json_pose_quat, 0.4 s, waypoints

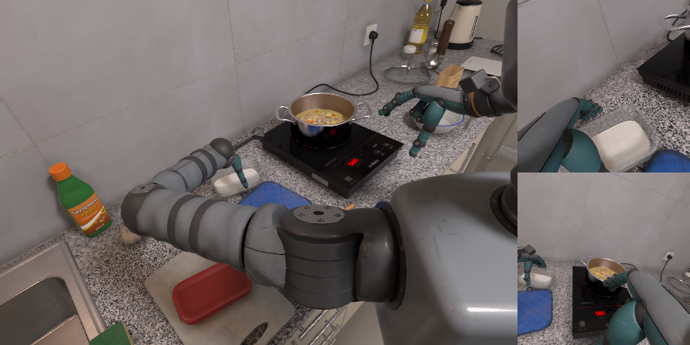R 418 -22 275, 10 45 -89, 93 27 24, 96, tips 15 -13 123, 24 105 124, 7 106 125, -10 40 66, -22 39 59. L 541 363 57, 17 -20 -96, -88 -47 -6, 96, tips 15 15 121, 21 -109 122, 4 -110 123, -12 -110 120, -28 -108 99. Camera -117 221 636, 74 9 -66, 6 -100 -7
{"right": {"position": [0.418, -0.022, 0.275], "rotation": [0.093, -0.565, -0.791, -0.217], "gripper": 0.096, "thumb": [0.015, -0.013, 0.123], "index": [0.024, 0.105, 0.124], "middle": [0.007, 0.106, 0.125], "ring": [-0.010, 0.040, 0.066], "little": [-0.022, 0.039, 0.059]}, "left": {"position": [0.541, 0.363, 0.057], "rotation": [0.041, 0.849, -0.512, 0.126], "gripper": 0.096, "thumb": [0.015, 0.015, 0.121], "index": [0.021, -0.109, 0.122], "middle": [0.004, -0.110, 0.123], "ring": [-0.012, -0.110, 0.120], "little": [-0.028, -0.108, 0.099]}}

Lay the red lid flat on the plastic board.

{"right": {"middle": [0.007, 0.107, 0.125], "little": [-0.021, 0.039, 0.058]}, "left": {"position": [0.542, 0.363, 0.057], "gripper": 0.090, "thumb": [0.015, 0.004, 0.125], "index": [0.021, -0.096, 0.125], "middle": [0.004, -0.097, 0.125], "ring": [-0.012, -0.098, 0.122], "little": [-0.028, -0.098, 0.106]}}
